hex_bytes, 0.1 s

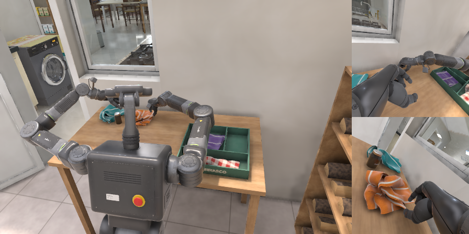R -200 795 1334, -17 96 23, -57 -29 77, 11, tips 15 28 125, 15 66 126, 6 43 74, -10 40 66, -21 39 60. L -331 633 1156, 68 64 -36, -47 0 -88, 17, tips 15 -24 125, 15 -70 125, 6 -43 75, -10 -40 66, -22 -39 60. Base. Camera 1605, -3 53 85, 100 6 0

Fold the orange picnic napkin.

80A7FD826800800800E0C800800800800800800800800800800800800800800800800800800800800800D2A800800800800800800800800800800800800800800800800800800
